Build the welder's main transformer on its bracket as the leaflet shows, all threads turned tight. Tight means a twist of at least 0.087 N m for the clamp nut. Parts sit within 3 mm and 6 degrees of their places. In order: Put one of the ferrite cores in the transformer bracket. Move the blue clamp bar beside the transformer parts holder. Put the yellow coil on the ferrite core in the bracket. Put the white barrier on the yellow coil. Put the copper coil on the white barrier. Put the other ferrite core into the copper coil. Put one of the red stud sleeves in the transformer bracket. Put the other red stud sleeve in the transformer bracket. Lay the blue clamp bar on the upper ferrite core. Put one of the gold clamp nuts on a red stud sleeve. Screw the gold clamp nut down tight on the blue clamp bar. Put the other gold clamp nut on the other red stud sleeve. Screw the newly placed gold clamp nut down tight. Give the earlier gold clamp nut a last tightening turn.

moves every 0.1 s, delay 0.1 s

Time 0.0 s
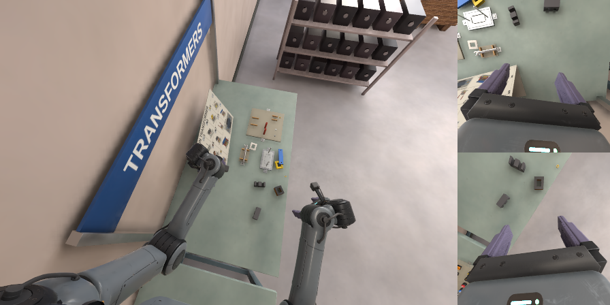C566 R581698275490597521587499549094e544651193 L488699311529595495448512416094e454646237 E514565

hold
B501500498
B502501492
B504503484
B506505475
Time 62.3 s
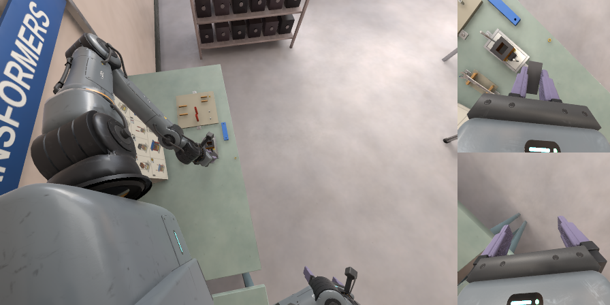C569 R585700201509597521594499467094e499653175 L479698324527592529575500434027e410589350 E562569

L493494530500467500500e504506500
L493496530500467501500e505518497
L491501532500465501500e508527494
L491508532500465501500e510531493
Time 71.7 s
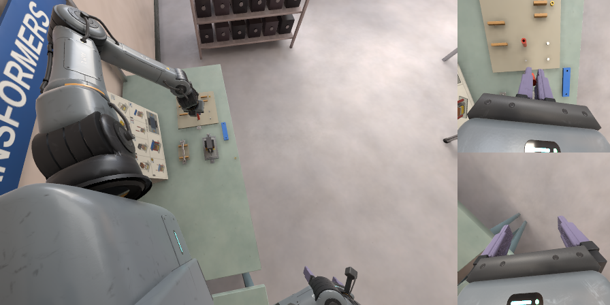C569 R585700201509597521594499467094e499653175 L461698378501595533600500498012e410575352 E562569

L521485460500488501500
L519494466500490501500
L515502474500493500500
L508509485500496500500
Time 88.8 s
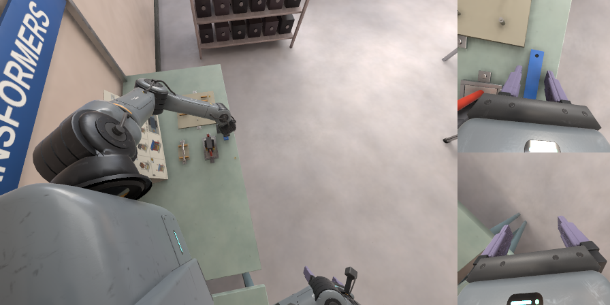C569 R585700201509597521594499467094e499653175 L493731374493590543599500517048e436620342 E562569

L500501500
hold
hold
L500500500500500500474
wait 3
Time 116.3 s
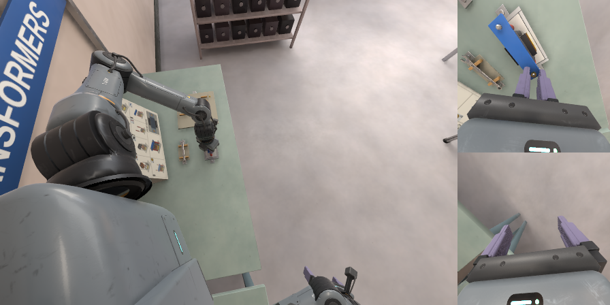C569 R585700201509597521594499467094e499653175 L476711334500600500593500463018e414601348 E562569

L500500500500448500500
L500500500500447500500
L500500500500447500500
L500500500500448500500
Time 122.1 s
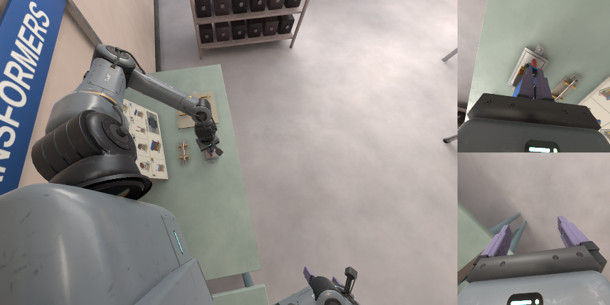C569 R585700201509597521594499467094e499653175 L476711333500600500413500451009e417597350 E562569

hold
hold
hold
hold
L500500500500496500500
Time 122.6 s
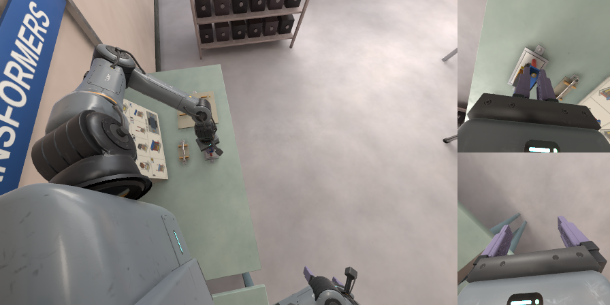C569 R585700201509597521594499467094e499653175 L476711333500600500413500451018e417597350 E562569

L500500500500478500500
L500500500500458500500
L500500500500449500500
L499500500500447500500
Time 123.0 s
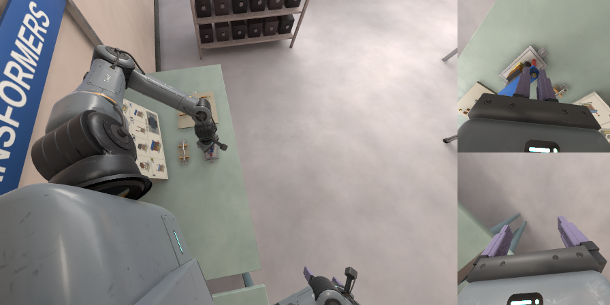C569 R585700201509597521594499467094e499653175 L476711333500600500450500414018e417598350 E562569

L500500500500447500500
L500500500500448500500
L500500500500448500500
L500500500500447500500
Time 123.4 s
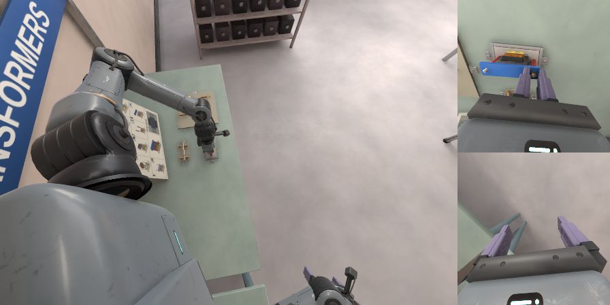C569 R585700201509597521594499467094e499653175 L476711333500600500528500404018e416599349 E562569

L500500500500448500500
L500500500500448500500
L500500500500447500500
L500500500500447500500
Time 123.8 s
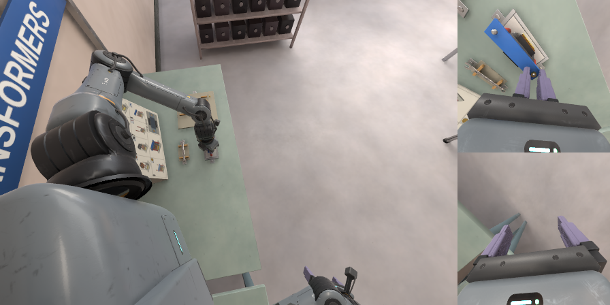C569 R585700201509597521594499467094e499653175 L476711333500600500588500453018e415600348 E562569

L500500500500448500500
L500500500500448500500
L500500500500447500500
L500500500500447500500
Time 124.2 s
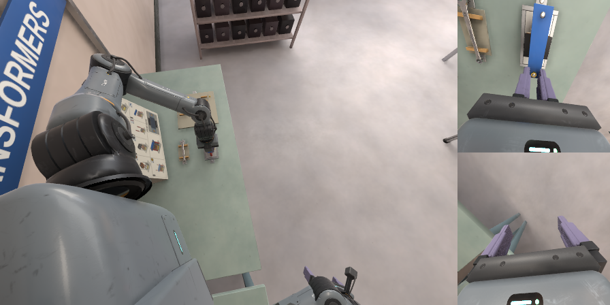C569 R585700201509597521594499467094e499653175 L476711333500600500595500531018e413602347 E562569

L500500500500447500500
L500500500500448500500
L500500500500448500500
L500500500500448500500
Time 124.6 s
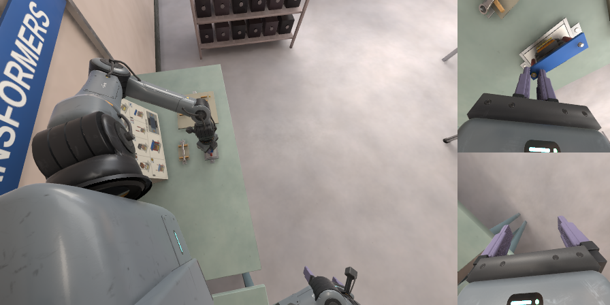C569 R585700201509597521594499467094e499653175 L476711334500600500543500590018e412604345 E562569

L500501500499447500500
L500500500500447500500
L500500500500448500500
L501500499500448500500
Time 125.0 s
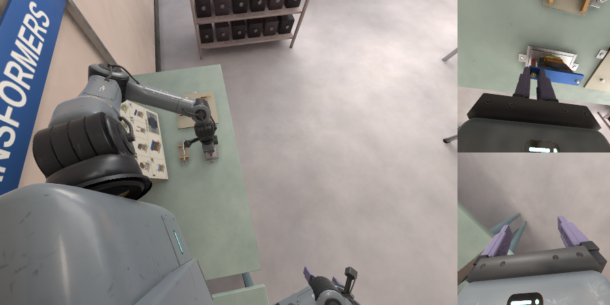C569 R585700201509597521594499467094e499653175 L476711334500600500465500594018e410607343 E562569

L500500500500447500500
L500500500500451500500
L500500500500470500500
L500500500500490500500
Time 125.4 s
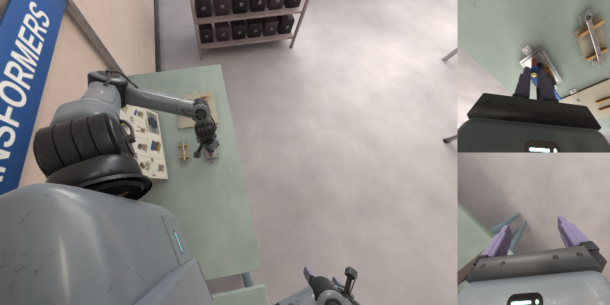C569 R585700201509597521594499467094e499653175 L476712333500600500415500552018e409610340 E562569

hold
L500500500500500500490
hold
hold
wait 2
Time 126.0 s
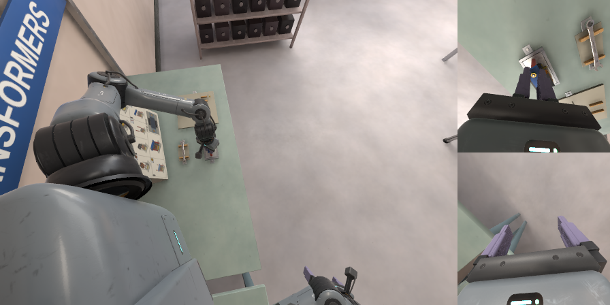C569 R585700201509597521594499467094e499653175 L476712333500600500414500551014e409610340 E562569

hold
L500500500500500500497
hold
L500500500500504500500
L500500500500523500500
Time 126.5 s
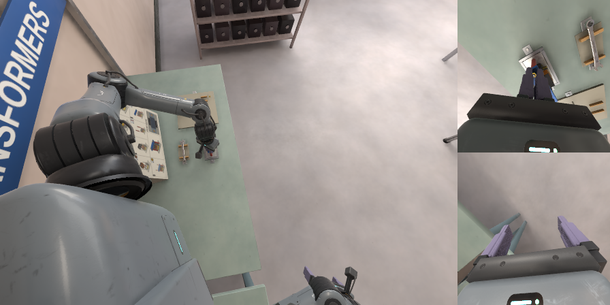C569 R585700201509597521594499467094e499653175 L476712333500600500415500553009e409610340 E562569

L500500500500543500500
L500500500500552500500
L500500500500553500500
L500500500500554500500
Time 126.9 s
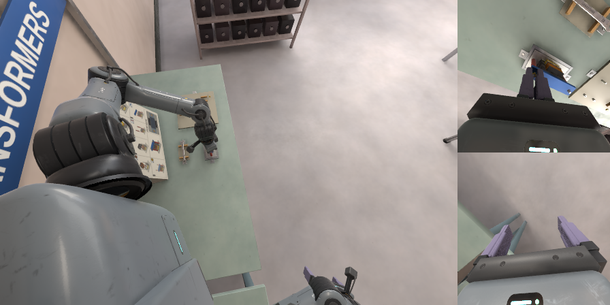C569 R585700201509597521594499467094e499653175 L476712333500600500472500596009e410606343 E562569

L500500500500554500500
L500500500500553500500
L500500500500553500500
L500500500500554500500
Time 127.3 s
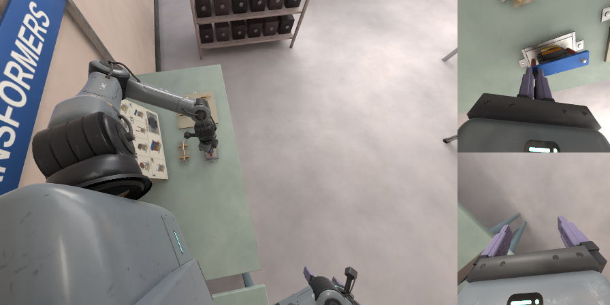C569 R585700201509597521594499467094e499653175 L476712334500600500551500586009e412604345 E562569

L500500500500554500500
L500500499500554500500
L500500499500553500500
L500500499500553500500
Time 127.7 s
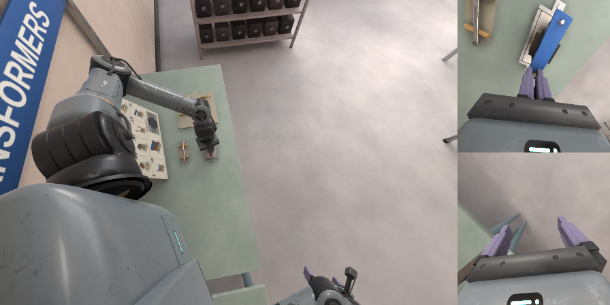C569 R585700201509597521594499467094e499653175 L476712334500600500598500521009e414602347 E562569

L500500499500554500500
L500500499500554500500
L500500499500553500500
L500500499500553500500
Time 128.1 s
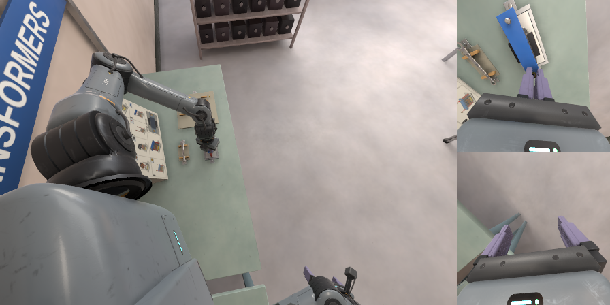C569 R585700201509597521594499467094e499653175 L476712334500600500582500443009e415601348 E562569

L500500500500554500500
L500500500500553500500
L500500500500553500500
L500500500500554500500
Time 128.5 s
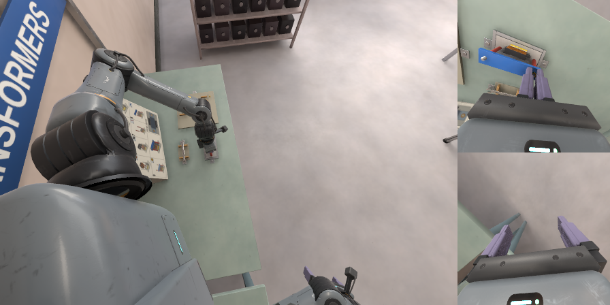C569 R585700201509597521594499467094e499653175 L476712334500600500514500401009e416599349 E562569

L500500500500553500500
L500500500500553500500
L500500500500554500500
L500500500500554500500
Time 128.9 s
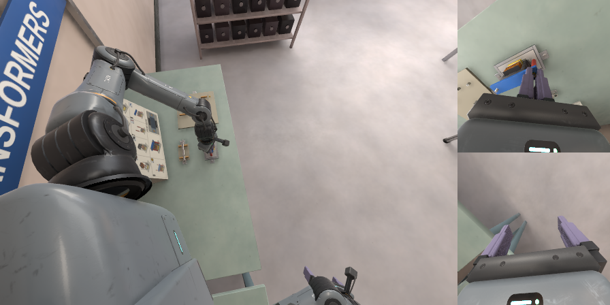C569 R585700201509597521594499467094e499653175 L476712333500600500437500422009e417598350 E562569

L500500500500550500500
L500500500500531500500
hold
hold
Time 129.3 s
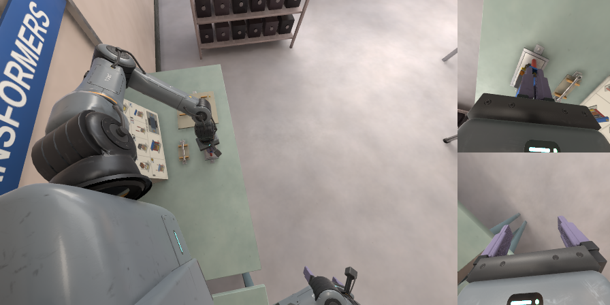C569 R585700201509597521594499467094e499653175 L476712333500600500408500460009e418597350 E562569

hold
L500500500500500500511
hold
hold
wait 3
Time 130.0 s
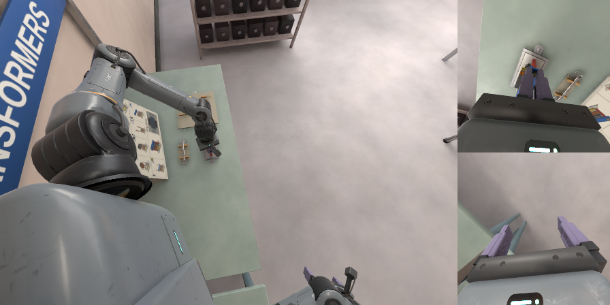C569 R585700201509597521594499467094e499653175 L476712333500600500408500460020e418597350 E562569

L500497500
L500491500
L500482500
L500473500
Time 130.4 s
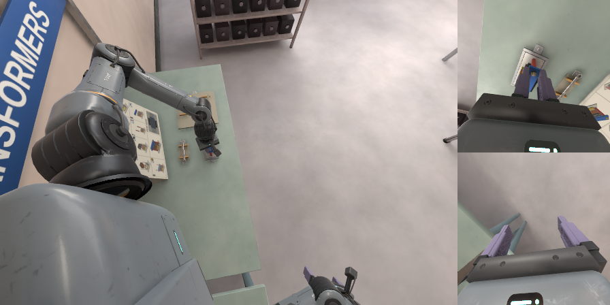C569 R585700201509597521594499467094e499653175 L476709333500600500408500460020e417595351 E562569

L500472500
L500479500
L500488500
hold
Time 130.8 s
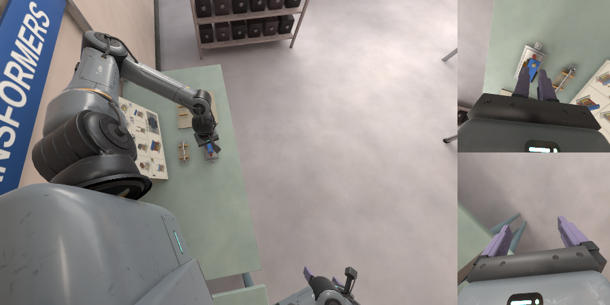C569 R585700201509597521594499467094e499653175 L476698333500600500408500460020e415589352 E562569

hold
hold
B501504500
B505516500
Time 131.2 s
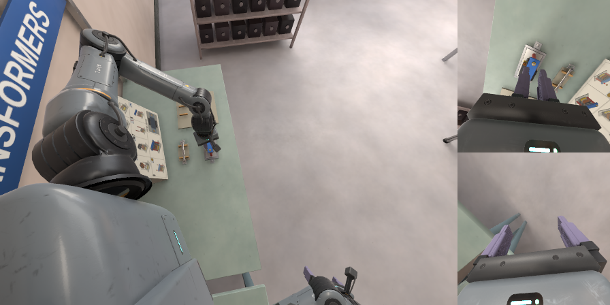C569 R585700201509597521594499467094e499653175 L476698333500600500408500460020e415589353 E562569

B511531500
B514541500
B515544500
B513538500
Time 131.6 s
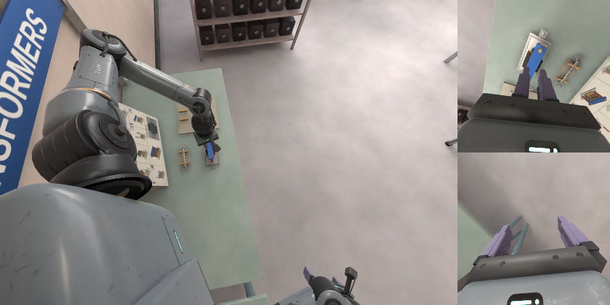C569 R590699208509597521594499467094e504651184 L481696341500600500408500461020e421587362 E562569

B508524500
hold
hold
hold
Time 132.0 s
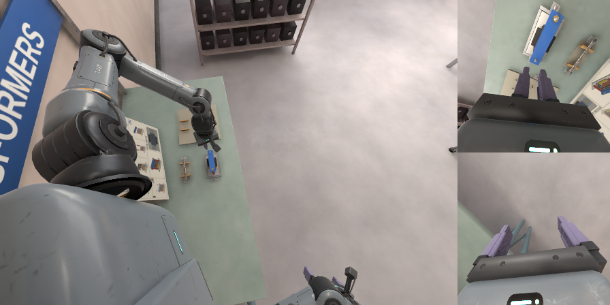C569 R584698203509597521594499467094e498651176 L475696336500600500408500460020e415587354 E562569

hold
hold
hold
hold
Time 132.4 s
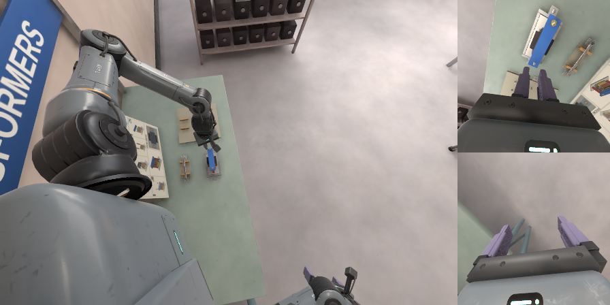C569 R584698204509597521594499467094e498651177 L475696336500600500408500460020e415587355 E562569

hold
L500500506500498500500
L500499512500495500500
L500498523500490500500
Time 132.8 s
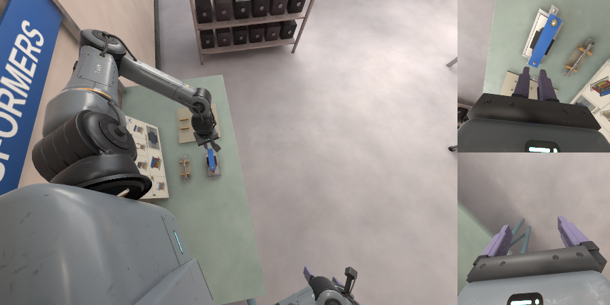C569 R584698203509597521594499467094e498651177 L475696338500600500409500458020e414586355 E562569

L499498533500485500504
L499497543500481500500
L499497549500479500500
L499497551500478500500
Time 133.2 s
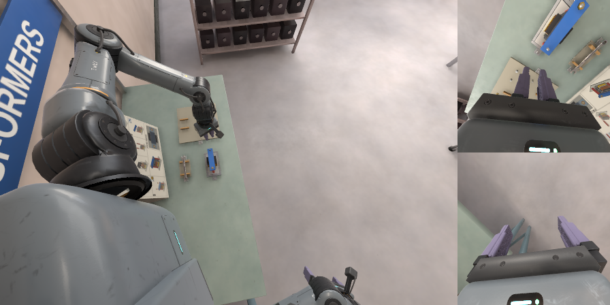C569 R584698203509597521594499467094e498651177 L474695354500600500422500437021e414583356 E562569

L499497551500477500500
L499497551500477500500
L500497551501477500500
L499498551501478500500
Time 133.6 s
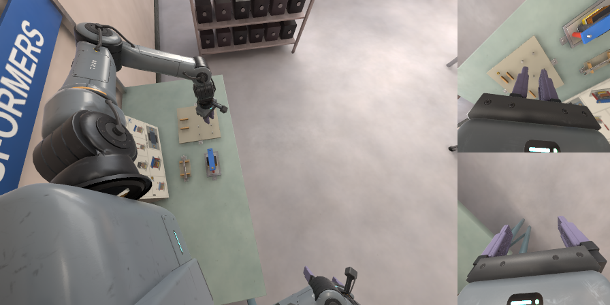C569 R584698204509597521594499467094e498651177 L474694376500600499449500414024e416585356 E562569

L499498552500478500500
L499500551500478500500
L499503549501479500500
L499507542501481500500
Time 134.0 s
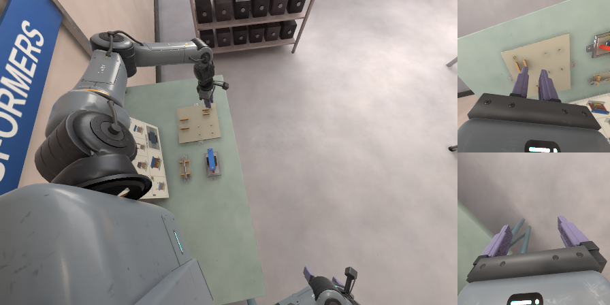C569 R584698204509597521594499467094e498651177 L474693399501600499480500402024e426592357 E562569

L499511533501485501500
L499513520501491501500
L500512509
L499507504501499500500
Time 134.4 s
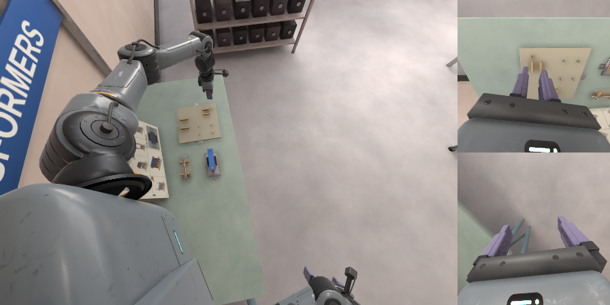C569 R584698204509597521594498467094e498651177 L474698411500600500500500400024e437598356 E562569

hold
hold
hold
L500501500
R500504500e500504500 L500505500e502505500
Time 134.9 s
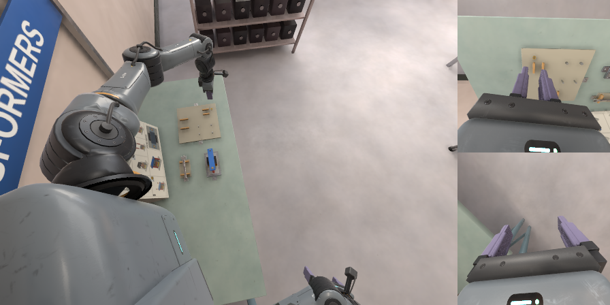C569 R584698203509597521594499467094e498651177 L473699412500600500500500400024e437598356 E562569

R500512500e500512500 L500512500e502512500
R500520500e499518502 L500519499e502518500
R500525500e498520506 L500524500e504522500
R500525500e498520506 L500525500500500500500e504523499
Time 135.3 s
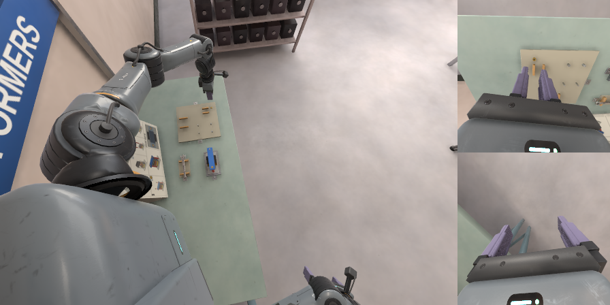C568 R584700202509597521594499467094e498653177 L474701410500600500500500400024e439601355 E562569

R500521500e500520501 L500521500e501521500
R500518500e501520498 L500519500e500519500
R500519500e500520499 L500519500e500520500
R500520500e500520499 L500519500e500520500
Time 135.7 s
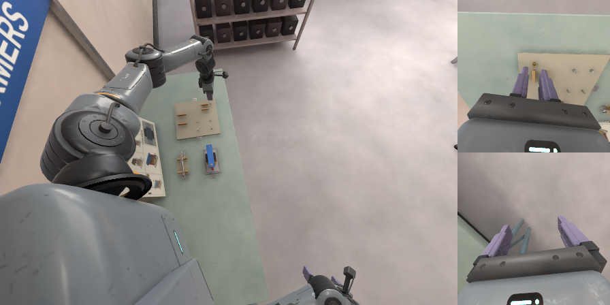C568 R584702204509597521595499468094e497654180 L472703412500600500501500400024e438602356 E562569

R500517500e501521496 L500517500e498518501
R500511500e502519491 L500511500e496514501
hold
hold
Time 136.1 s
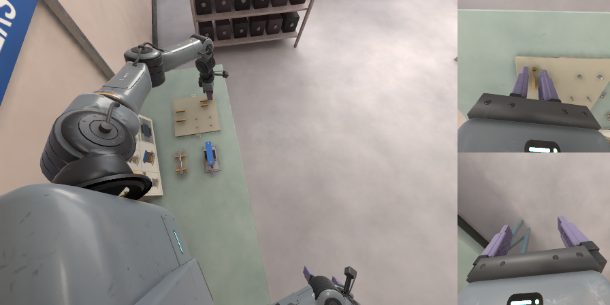C569 R589703207509597521594499467094e503656180 L478704415500600500500500400024e442602360 E562569

hold
hold
hold
L500503499500502500500
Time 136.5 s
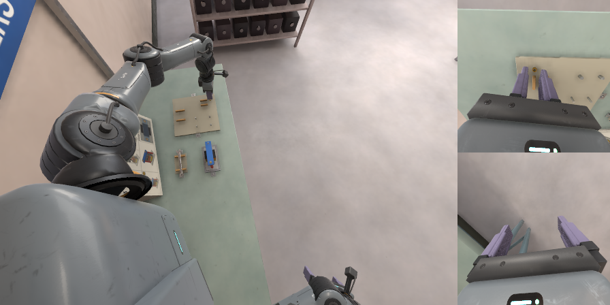C569 R584698201509597521594499467094e498651175 L474699409500600500500500400024e438598354 E562569

R500500500 L500506499500504500500
L500512498500506500500
L501515498500507500500
L501514498
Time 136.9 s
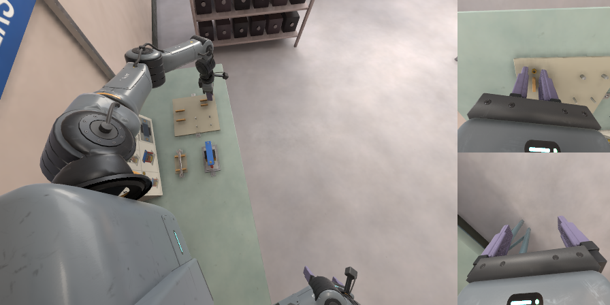C569 R584698201509597521594499467094e498651175 L474703409500600500493500400024e440600353 E562569

L500510500500501500500
hold
L500501500
L500501500
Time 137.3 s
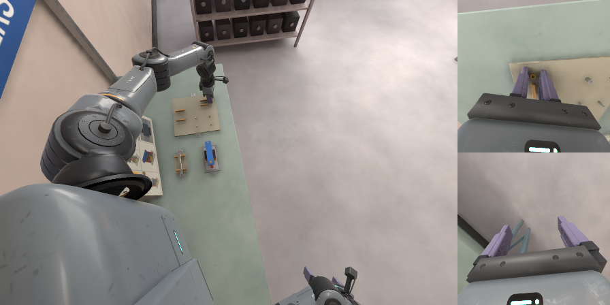C569 R584698201509597521594499467094e498651175 L474707409500600500490500400024e442602353 E562569

hold
L500501500500500500484
hold
hold
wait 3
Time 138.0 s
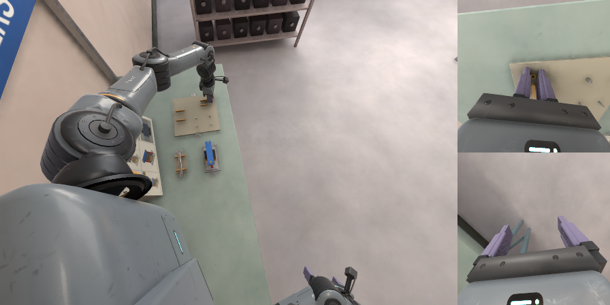C569 R584698201509597521594499467094e498651175 L474707409500600500490500400010e443602353 E562569

L500501500500500500497
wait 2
L500494499
L500487498500498500500
L499481494500490500500
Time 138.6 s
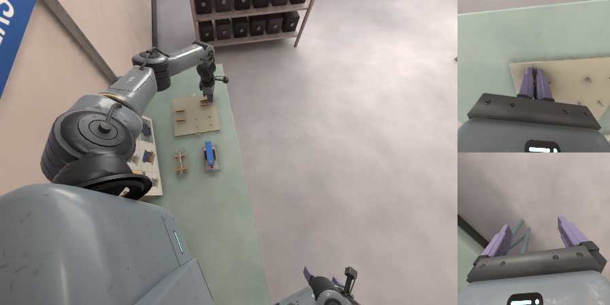C569 R584698201509597521594499467094e498651175 L474705408500600500491500400009e440600353 E562569

L500478488500479500500
L500479480500467500500
L500482474500457500500
L500486471500452500500
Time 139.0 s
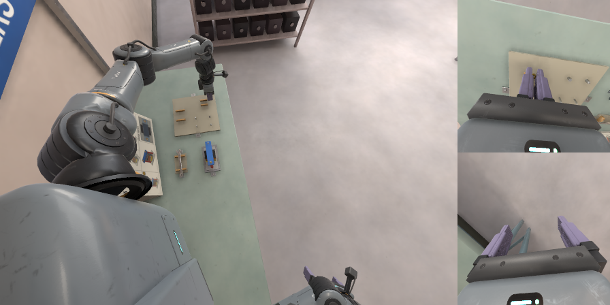C569 R584698201509597521594499467094e498651175 L474696402500600500529500404009e427595354 E562569

L501489470500450500500
L501490469499449500500
L500490469499448499500
L500490470500448499500
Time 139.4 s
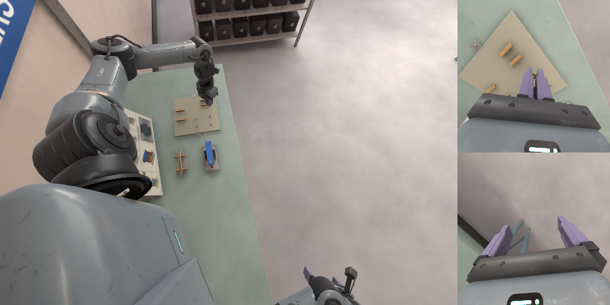C569 R584698201509597521594499467094e498651175 L474690388500600500587500451009e417589353 E562569

L500491469500447500500
L501491468499446500500
L501490468499446500500
L500490469500446500500
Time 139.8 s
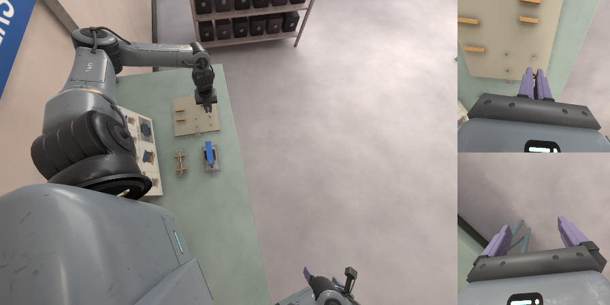C569 R584698201509597521594499467094e498651175 L474686374500600500596500529009e412583353 E562569

L500490469500447500500
L500490468499446500500
L500490468499446500500
L500490469500446500500
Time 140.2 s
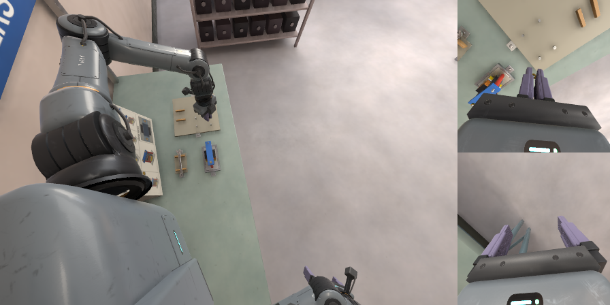C569 R584698201509597521594499467094e498651175 L474682360500600500544500590009e411576353 E562569

L500490469500446500500
L500491468499447500500
L500491469499447500500
L501493469500448500500
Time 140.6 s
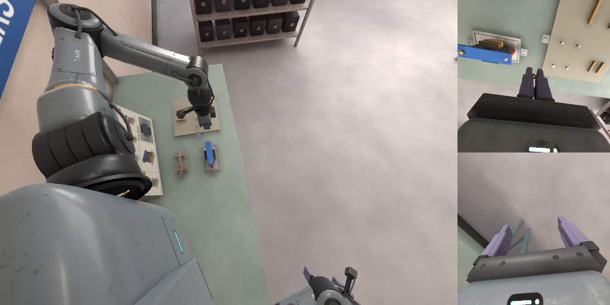C569 R584698201509597521594499467094e498651175 L474677346500600500465500594009e410572353 E562569

L500496471500450500500
L501503475500458500500
L500510481500467500500
L500514488499480500500
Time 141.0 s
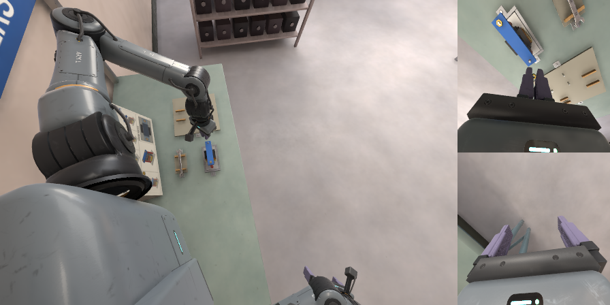C569 R584698201509597521594499467094e498651175 L474677334500600500414500550009e410579353 E562569

L500514495499492500500
L500509499
hold
hold
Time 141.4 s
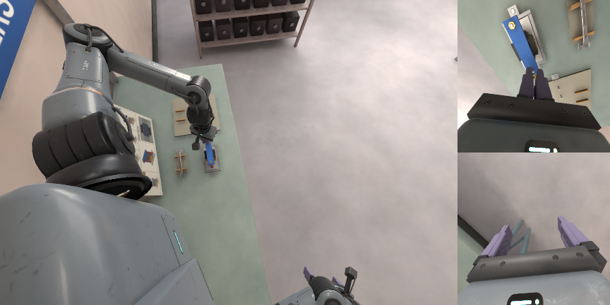C569 R584698201509597521594499467094e498651175 L474682332500600499408500539009e410583352 E562569

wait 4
L500501500
L500502500
L500502500
L501502500
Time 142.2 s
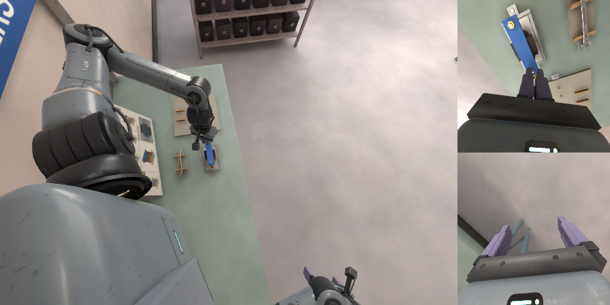C569 R584698201509597521594499467094e498651175 L474682332500600500408500539009e410583352 E562569

L501503500
L501504500
L500505500
L500505500
